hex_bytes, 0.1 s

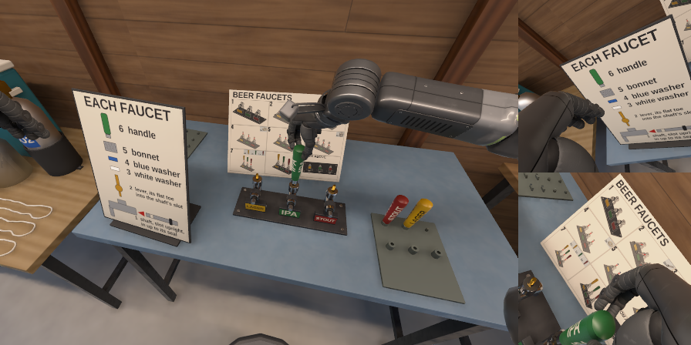R 102 358 430, 1 100 -1, -32 1 95, 31, tips 14 25 124, 24 71 125, 6 69 125, -10 41 58, -22 41 53. L -323 196 221, 0 100 0, 16 0 -99, 96, tips 15 12 123, 21 -106 124, 4 -106 125, -13 -107 122, -28 -104 102. Base. Head -9 45. Camera 619, 0 71 70, 100 0 0

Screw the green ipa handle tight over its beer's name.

7FD7FA8007F37EB5F8AD9800800800800800800800800800800800800800800800800800800800800800000800800800800800800800800800800800800800800800800800800800800
